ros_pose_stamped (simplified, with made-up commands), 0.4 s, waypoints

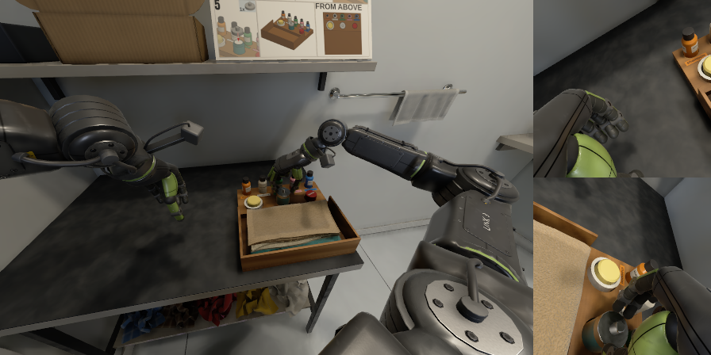R 434 -340 85, 5 0 -100, 67 74 4, 36, tips 15 21 124, 24 71 125, 6 71 125, -10 41 64, -22 40 57. L 439 -46 160, -16 -6 -99, -96 25 14, 46, tips 15 -16 124, 21 -77 125, 4 -78 125, -13 -78 122, -28 -80 109. Base. Head -33 35. Camera 95 -50 444, 68 -45 -58, -55 -84 0
right_pose: {position: {x: 0.4343, y: -0.3402, z: 0.0846}, orientation: {x: 0.360, y: 0.932, z: 0.012, w: 0.024}}
right_gripper: {position: 0.0356}
right_thumb: {thumb_x: 0.0148, thumb_y: 0.0207, thumb_z: 0.1240}
right_index: {index_x: 0.0237, index_y: 0.0713, index_z: 0.1251}
right_middle: {middle_x: 0.0060, middle_y: 0.0714, middle_z: 0.1249}
right_ring: {ring_x: -0.0099, ring_y: 0.0414, ring_z: 0.0635}
right_little: {little_x: -0.0219, little_y: 0.0401, little_z: 0.0574}
left_pose: {position: {x: 0.4386, y: -0.0461, z: 0.1602}, orientation: {x: 0.611, y: -0.787, z: -0.024, w: 0.081}}
left_gripper: {position: 0.0463}
left_thumb: {thumb_x: 0.0150, thumb_y: -0.0161, thumb_z: 0.1243}
left_index: {index_x: 0.0209, index_y: -0.0774, index_z: 0.1255}
left_middle: {middle_x: 0.0039, middle_y: -0.0775, middle_z: 0.1252}
left_ring: {ring_x: -0.0125, ring_y: -0.0779, ring_z: 0.1218}
left_little: {little_x: -0.0276, little_y: -0.0798, little_z: 0.1088}
base: {forward: 0.0000, left: 0.0000, turn_left: 0.000}
head: {pan: -0.580, tilt: 0.618}

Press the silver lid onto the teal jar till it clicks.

right_pose: {position: {x: 0.4332, y: -0.3404, z: 0.1051}, orientation: {x: 0.365, y: 0.931, z: 0.008, w: 0.018}}
right_gripper: {position: 0.0455}
right_thumb: {thumb_x: 0.0148, thumb_y: 0.0152, thumb_z: 0.1240}
right_index: {index_x: 0.0237, index_y: 0.0790, index_z: 0.1252}
right_middle: {middle_x: 0.0060, middle_y: 0.0790, middle_z: 0.1249}
right_ring: {ring_x: -0.0098, ring_y: 0.0402, ring_z: 0.0650}
right_little: {little_x: -0.0215, little_y: 0.0397, little_z: 0.0583}
left_pose: {position: {x: 0.4387, y: -0.0462, z: 0.1602}, orientation: {x: 0.611, y: -0.787, z: -0.024, w: 0.081}}
left_gripper: {position: 0.0462}
left_thumb: {thumb_x: 0.0151, thumb_y: -0.0159, thumb_z: 0.1244}
left_index: {index_x: 0.0208, index_y: -0.0781, index_z: 0.1249}
left_middle: {middle_x: 0.0040, middle_y: -0.0779, middle_z: 0.1253}
left_ring: {ring_x: -0.0128, ring_y: -0.0775, ring_z: 0.1219}
left_little: {little_x: -0.0278, little_y: -0.0793, little_z: 0.1090}
head: {pan: -0.578, tilt: 0.618}
